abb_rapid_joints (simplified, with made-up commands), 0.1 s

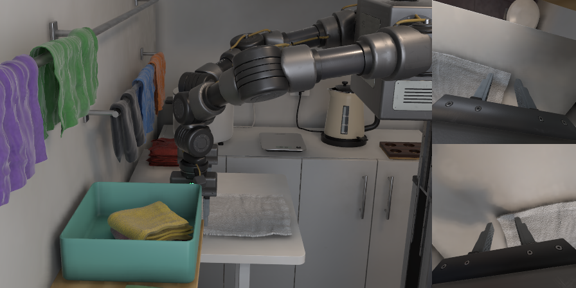R joints 78 -6 -103 52 -72 -1 58, 572 -5 34, 0 3 -100, -100 0 0, 46. L joints 86 22 -116 78 -62 2 57, 570 221 35, 0 0 -100, 100 -1 0, 46. Torso joints 842. Base. Camera 497 1540 645, 2 -95 -30, -100 -2 1
T_ROB_R: MoveAbsJ [78.2,-5.9,-102.6,51.8,-72.2,-1.2,58.5], v10, fine, tool0;
T_ROB_R: g_MoveTo 45.7;
T_ROB_L: MoveAbsJ [85.8,21.8,-116.0,77.9,-62.2,2.0,57.1], v10, fine, tool0;
T_ROB_L: g_MoveTo 46.1;
Set_torso [842.5];
Set_base [0.0,0.0,0.0];

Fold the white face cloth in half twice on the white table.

T_ROB_R: MoveAbsJ [78.3,-5.8,-102.6,52.1,-72.2,-1.3,58.6], v20, fine, tool0;
T_ROB_L: MoveAbsJ [85.8,21.8,-116.1,77.9,-62.2,2.0,57.0], v10, fine, tool0;
Set_base [0.1,0.0,0.0];
